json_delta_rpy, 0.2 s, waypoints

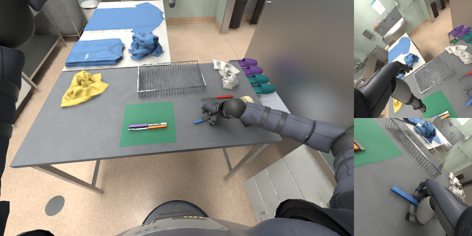R 527 -199 838, 0 0 -100, 96 27 0, 13, tips 18 27 106, 17 67 108, 6 44 74, -10 40 66, -21 39 59. L 610 -39 1310, 0 0 -100, -100 0 0, 96, tips 15 12 123, 21 -106 124, 4 -106 125, -13 -107 122, -28 -104 102. Base. Head -6 54. Camera 123 -8 1436, 58 -6 -81, -10 -99 0

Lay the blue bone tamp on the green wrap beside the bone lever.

{"right": {"position": {"x": 0.0, "y": 0.0, "z": 0.1}, "grip": 0.06, "thumb": {"thumb_x": 0.0, "thumb_y": 5.0, "thumb_z": 0.0}, "index": {"index_x": 1.0, "index_y": -5.0, "index_z": 0.0}, "middle": {"middle_x": -0.8, "middle_y": 0.1, "middle_z": 0.0}, "ring": {"ring_x": -0.1, "ring_y": -0.1, "ring_z": -0.3}, "little": {"little_x": 0.2, "little_y": 0.1, "little_z": -0.1}}, "left": {"position": {"x": 0.0, "y": 0.2, "z": 0.0}}, "head": {"pan": -0.2, "tilt": 0.0}}
